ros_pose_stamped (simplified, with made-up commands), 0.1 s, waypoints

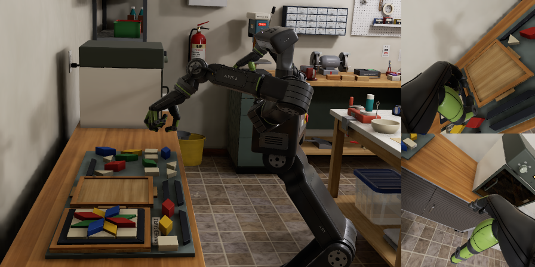R 248 -320 261, -1 0 -100, 97 26 -1, 96, tips 15 -12 123, 21 106 124, 4 106 125, -13 107 122, -28 104 102. L 292 534 215, -3 10 -100, -92 -40 -1, 9, tips 18 -30 107, 18 -64 108, 6 -44 75, -10 -40 66, -21 -39 59. Base. Camera -286 1931 615, 30 -92 -25, -95 -32 4
right_pose: {position: {x: 0.2481, y: -0.3203, z: 0.2610}, orientation: {x: -0.608, y: -0.794, z: 0.003, w: 0.003}}
right_gripper: {position: 0.0960}
right_thumb: {thumb_x: 0.0150, thumb_y: -0.0121, thumb_z: 0.1231}
right_index: {index_x: 0.0211, index_y: 0.1057, index_z: 0.1242}
right_middle: {middle_x: 0.0040, middle_y: 0.1063, middle_z: 0.1253}
right_ring: {ring_x: -0.0125, ring_y: 0.1067, ring_z: 0.1216}
right_little: {little_x: -0.0281, little_y: 0.1044, little_z: 0.1022}
left_pose: {position: {x: 0.2919, y: 0.5337, z: 0.2151}, orientation: {x: -0.836, y: 0.547, z: 0.038, w: 0.032}}
left_gripper: {position: 0.0087}
left_thumb: {thumb_x: 0.0177, thumb_y: -0.0299, thumb_z: 0.1067}
left_index: {index_x: 0.0179, index_y: -0.0637, index_z: 0.1075}
left_middle: {middle_x: 0.0062, middle_y: -0.0436, middle_z: 0.0745}
left_ring: {ring_x: -0.0095, ring_y: -0.0402, ring_z: 0.0660}
left_little: {little_x: -0.0211, little_y: -0.0393, little_z: 0.0593}
base: {forward: 0.0000, left: 0.0000, turn_left: 0.000}

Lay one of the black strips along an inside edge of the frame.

right_pose: {position: {x: 0.2487, y: -0.3207, z: 0.2608}, orientation: {x: -0.610, y: -0.792, z: 0.002, w: 0.001}}
right_thumb: {thumb_x: 0.0149, thumb_y: -0.0120, thumb_z: 0.1231}
left_pose: {position: {x: 0.2822, y: 0.5285, z: 0.1810}, orientation: {x: -0.826, y: 0.559, z: 0.049, w: 0.041}}
left_gripper: {position: 0.0089}
left_thumb: {thumb_x: 0.0174, thumb_y: -0.0295, thumb_z: 0.1068}
left_index: {index_x: 0.0175, index_y: -0.0636, index_z: 0.1076}
left_middle: {middle_x: 0.0061, middle_y: -0.0437, middle_z: 0.0739}
left_ring: {ring_x: -0.0098, ring_y: -0.0406, ring_z: 0.0664}
left_little: {little_x: -0.0209, little_y: -0.0393, little_z: 0.0592}
base: {forward: 0.0004, left: 0.0002, turn_left: 0.000}
